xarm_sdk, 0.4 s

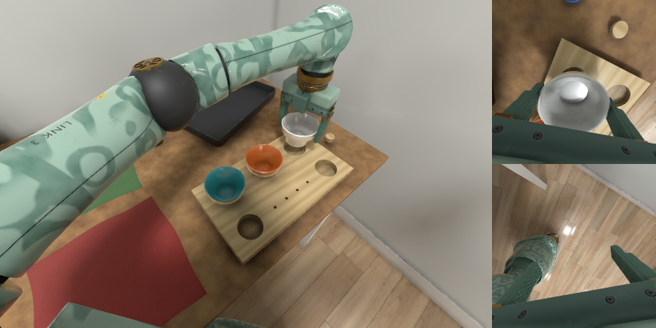R 312 -478 265, 0 0 -100, 0 -100 0, 110. L 603 -42 98, -1 0 -100, -47 -88 1, 91. Base. Head 11 51. Camera 196 14 442, 61 12 -78, 20 -98 0
right.set_servo_cartesian([311.7, -477.7, 265.4, 180.0, 0.1, 0.0])
right.set_gripper_position(850)
left.set_servo_cartesian([602.8, -42.1, 98.4, 179.7, 0.5, -27.9])
left.set_gripper_position(704)
base.move(0.0, 0.0, 0.0)
head.move(11.4, 51.5)

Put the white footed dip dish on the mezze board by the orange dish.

right.set_servo_cartesian([311.8, -477.0, 265.8, 180.0, 0.1, 0.0])
left.set_servo_cartesian([603.2, -41.6, 77.9, 179.6, 0.2, -27.9])
left.set_gripper_position(670)
